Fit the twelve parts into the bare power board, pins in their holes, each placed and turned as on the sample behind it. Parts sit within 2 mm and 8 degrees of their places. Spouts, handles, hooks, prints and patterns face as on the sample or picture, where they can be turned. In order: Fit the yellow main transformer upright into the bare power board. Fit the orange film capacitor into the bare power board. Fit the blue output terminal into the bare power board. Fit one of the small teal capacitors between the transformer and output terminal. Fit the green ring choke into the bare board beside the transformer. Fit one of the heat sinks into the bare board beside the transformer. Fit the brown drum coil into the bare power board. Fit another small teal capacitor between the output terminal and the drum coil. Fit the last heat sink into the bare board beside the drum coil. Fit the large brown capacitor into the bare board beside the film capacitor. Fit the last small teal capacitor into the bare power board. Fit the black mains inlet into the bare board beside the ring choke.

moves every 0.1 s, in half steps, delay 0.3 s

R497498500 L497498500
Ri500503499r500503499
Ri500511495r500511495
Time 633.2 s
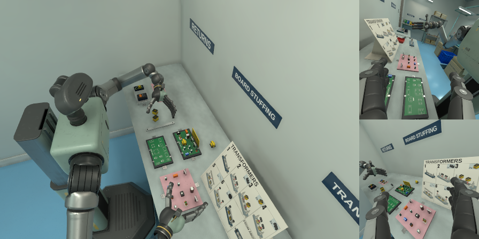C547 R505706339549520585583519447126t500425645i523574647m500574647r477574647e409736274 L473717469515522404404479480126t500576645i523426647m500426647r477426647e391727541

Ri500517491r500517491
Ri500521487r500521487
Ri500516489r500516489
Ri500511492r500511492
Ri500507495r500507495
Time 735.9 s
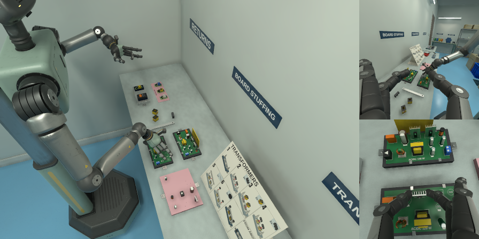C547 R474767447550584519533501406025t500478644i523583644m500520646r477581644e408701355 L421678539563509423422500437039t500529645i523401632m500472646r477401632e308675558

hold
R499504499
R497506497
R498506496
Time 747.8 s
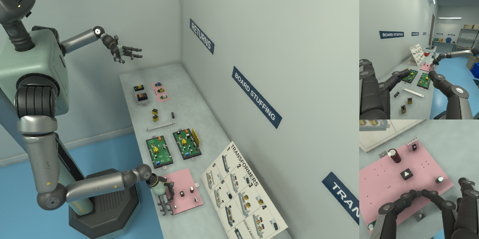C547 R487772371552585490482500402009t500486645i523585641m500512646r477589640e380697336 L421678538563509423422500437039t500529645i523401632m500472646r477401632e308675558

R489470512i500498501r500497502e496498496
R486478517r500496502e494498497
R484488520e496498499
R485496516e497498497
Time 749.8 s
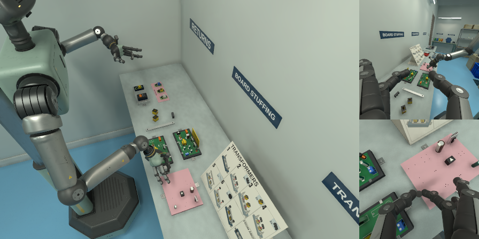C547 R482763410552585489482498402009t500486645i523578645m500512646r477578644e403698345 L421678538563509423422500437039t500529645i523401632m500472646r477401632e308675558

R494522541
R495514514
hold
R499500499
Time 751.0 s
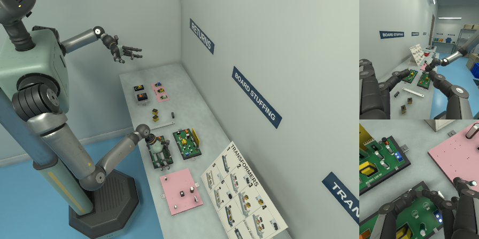C547 R480769428551585489482498402009t500486645i523578645m500512646r477578644e410701357 L421678539563509423422500437039t500529645i523401632m500472646r477401632e308675558

R497504497
R498504496
R498506496
hold
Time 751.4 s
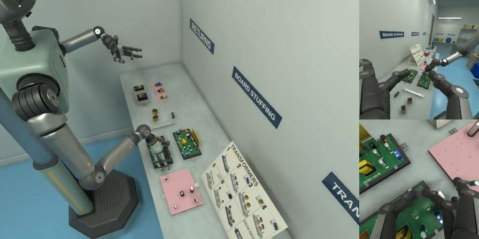C547 R480770428551585489482498402008t500486645i523578645m500512646r477578644e409701358 L421678539563509423422500437039t500529645i523401632m500472646r477401632e308675558

R497508497
hold
hold
R500500497
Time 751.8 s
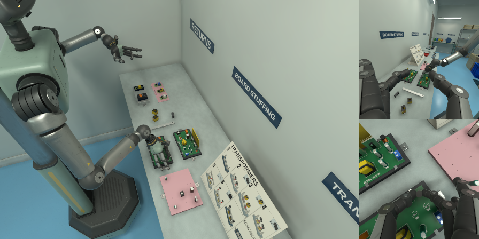C547 R480770428551585489482498402008t500486645i523578645m500512646r477578644e409702358 L421678539563509423422500437039t500529645i523401632m500472646r477401632e308675558

hold
hold
R497500497
Rm500487495r500499501
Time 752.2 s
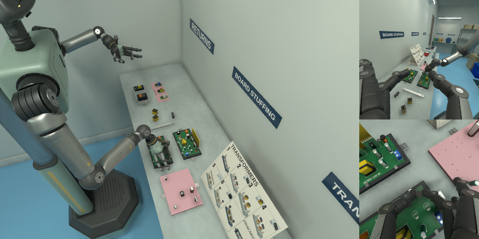C547 R481770428551585489482498402008t500486645i523578645m500512646r477578644e409702358 L421678539563509423422500437039t500529645i523401632m500472646r477401632e308675558

hold
hold
R497496497
hold
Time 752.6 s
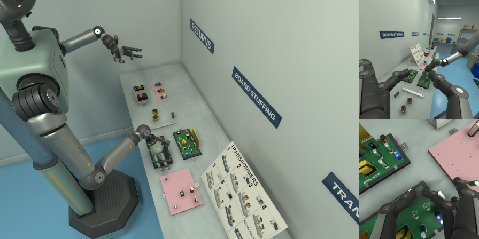C547 R480770428551585489482498402008t500486645i523578645m500512646r477578645e409702358 L421678539563509423422500437039t500529645i523401632m500472646r477401632e308675558

R498496496501500501500
R498498493
hold
R499500499
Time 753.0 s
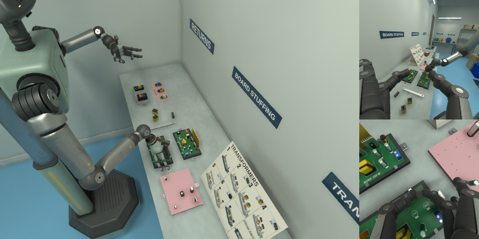C547 R480770428550586489482498402009t500486645i523578645m500512646r477577645e409701357 L421678539563509423422500437039t500529645i523401632m500472646r477401632e308675558

R500504500
R499504499
R498506496
hold
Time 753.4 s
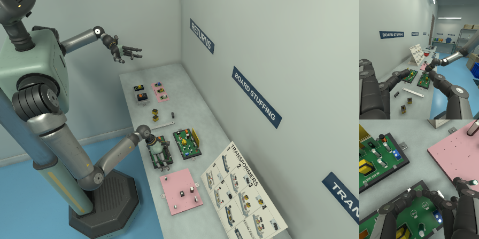C547 R480770428550586490482498402009t500486645i523578645m500512646r477577645e408702357 L421678539563509423422500437039t500529645i523401632m500472646r477401632e308675558

R500508497
hold
R497508497
hold
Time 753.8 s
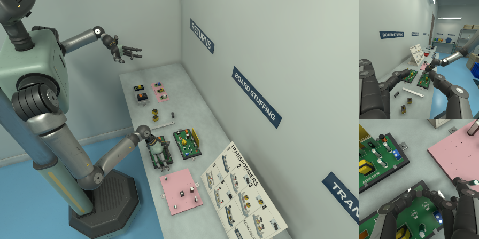C547 R480770428550586490482499402008t500486645i523578645m500512646r477577645e408702358 L421678539563509423422500437039t500529645i523401632m500472646r477401632e308675558

hold
hold
R498502496
R498498496
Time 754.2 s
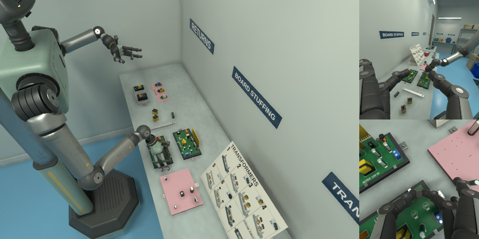C547 R480770428550586490482499402008t500486645i523578645m500512646r477577645e408702358 L421678539563509423422500437039t500529645i523401632m500472646r477401632e308675558

R497494497
R499494499499500501500
R499496501496500504500
hold
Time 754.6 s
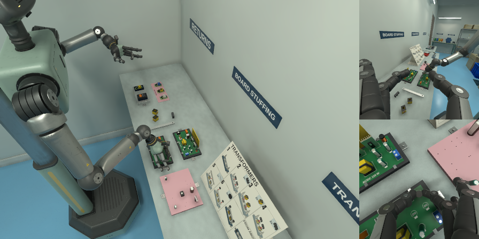C547 R480770428550586489482498402009t500486645i523578645m500512646r477577645e408702357 L421678539563509423422500437039t500529645i523401632m500472646r477401632e308675558

R497500500499500501500
R497504497
R498504496
R500504497
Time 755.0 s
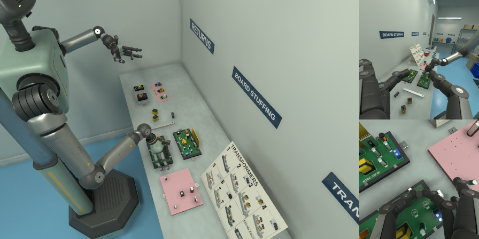C547 R480770428548587488482496402009t500486645i523578645m500512646r477577645e409702359 L421678539563509423422500437039t500529645i523401632m500472646r477401632e308675558

R500506497
R500498497
R497498497
hold
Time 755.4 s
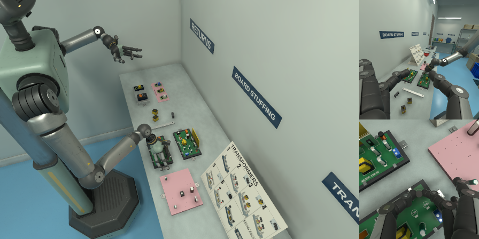C547 R480770428548587488482496402008t500486645i523578645m500512646r477577645e408702359 L421678539563509423422500437039t500529645i523401632m500472646r477401632e308675558

hold
hold
hold
hold
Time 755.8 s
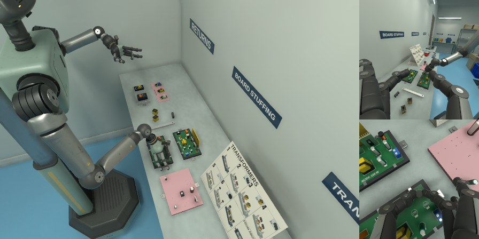C547 R480770428548587488482496402009t500486645i523578645m500512646r477577645e408702359 L421678539563509423422500437039t500529645i523401632m500472646r477401632e308675558

R500498497
R500494497
R501494496
R503496497
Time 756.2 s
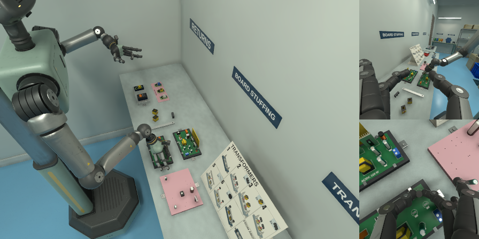C547 R480770428548587488482496402009t500486645i523578645m500512646r477577645e408702359 L421678539563509423422500437039t500529645i523401632m500472646r477401632e308675558

R501500499499500501500
hold
R500502497
R499504499
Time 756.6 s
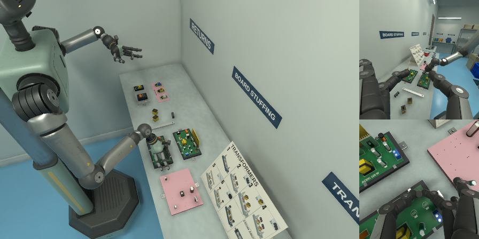C547 R480769428548587487482495402009t500486645i523578645m500512646r477577645e408702359 L421678539563509423422500437039t500529645i523401632m500472646r477401632e308675558

R499506499
R499506499
R499498499
R497498497
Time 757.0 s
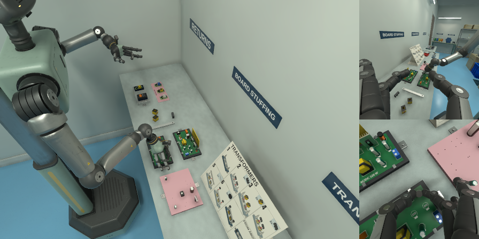C547 R480770428548587487482495402008t500486645i523578645m500512646r477577645e408702360 L421678539563509423422500437039t500529645i523401632m500472646r477401632e308675558

hold
hold
hold
hold
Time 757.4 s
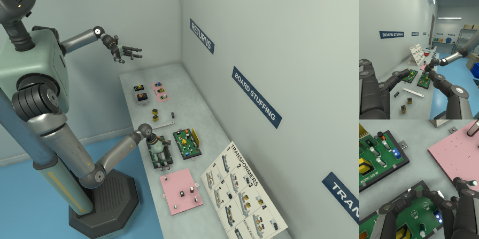C547 R480770428548587487482495402009t500486645i523578645m500512647r477577645e408702360 L421678539563509423422500437039t500529645i523401632m500472646r477401632e308675558

R500498497
R500496497501500499500
R499496499501500496500
R499498499500500492500
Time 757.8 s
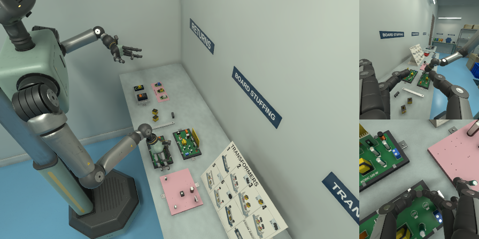C547 R480770428548587487482495402009t500486645i523578645m500512647r477577645e408702360 L421678539563509423422500437039t500529645i523401632m500472646r477401632e308675558

R499498499501500490500
R499498499501498490500
R499500499501498493500
hold
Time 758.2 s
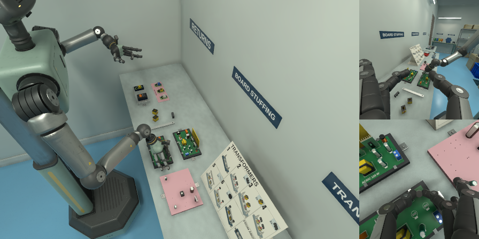C547 R480770428552585487482496402009t500486645i523578645m500512647r477577645e411701358 L421678539563509423422500437039t500529645i523401632m500472646r477401632e308675558

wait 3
R498500496
R498502496
hold
R499502499
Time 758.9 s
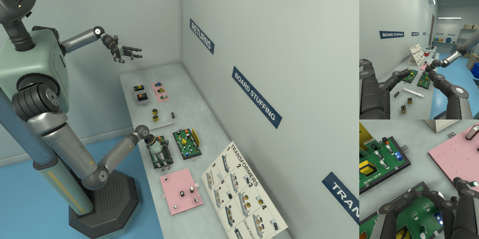C547 R480770428555583488483497402009t500486645i523578645m500512647r477577645e412700357 L421678539563509423422500437039t500529645i523401632m500472646r477401632e308675558

R499504499
R499504499
R499502499
R499502499
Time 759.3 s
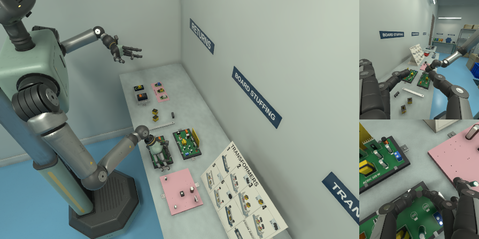C547 R480771428555583488483497402009t500486645i523578645m500512647r477577645e412700357 L421678539563509423422500437039t500529645i523401632m500472646r477401632e308675558

hold
hold
Rt500507497m500490496
Rt500502499m500497499
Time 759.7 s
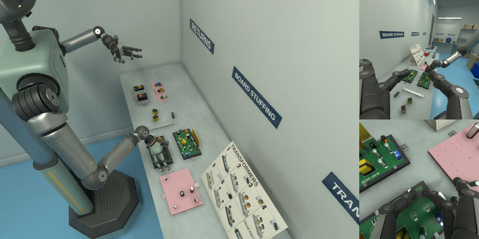C547 R480771428555583488483497402009t500486645i523578645m500512647r477577645e412700357 L421678539563509423422500437039t500529645i523401632m500472646r477401632e308675558

Rt500499500m500501500
hold
Rt500499500
Rt500499500m500501500
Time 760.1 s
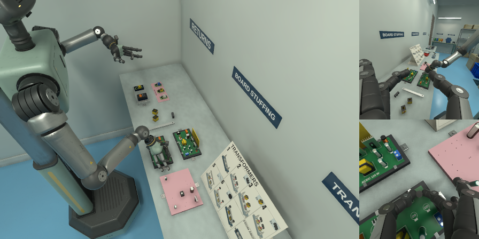C547 R480771428555583488483497402010t500486645i523578645m500513647r477577645e412700357 L421678539563509423422500437039t500529645i523401632m500472646r477401632e308675558

Rt500497500m500503500
Rt500495500m500505500
Rt500496500m500503500
Rt500496500
hold
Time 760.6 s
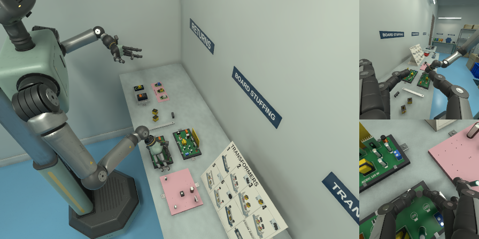C547 R480771428555583488483497402014t500484645i523578645m500515647r477577645e412700357 L421678539563509423422500437039t500529645i523401632m500472646r477401632e308675558

R500500497t500497500
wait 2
Rt500498501
R499498499
R499492499
R500482497
R500466492t500501500i500509495r500509495
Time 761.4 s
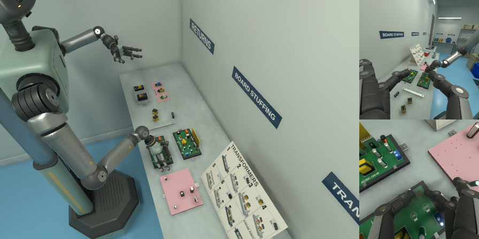C547 R480771428555583488483497402020t500480644i523578645m500518647r477577645e412700357 L421678539563509423422500437039t500529645i523401632m500472646r477401632e308675558

R498456482500498503500i500514492r500516491
R497466456502490507500i500514492r500519489
R494480431504484510500i500512492r500515490
R492492415503482511500i500510493r500510492e382516462
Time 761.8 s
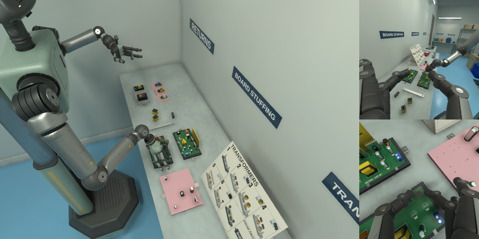C547 R480768428555583488483497401021t500479645i523579644m500518647r477579645e413699355 L421678539563509423422500437039t500529645i523401632m500472646r477401632e308675558

R495496412503480511500i500508494e381518489
R498502412503482511500i500506496e389522518
R496514417502484513500i500504497e410522539
R495518429500486511500r500506494e442516541
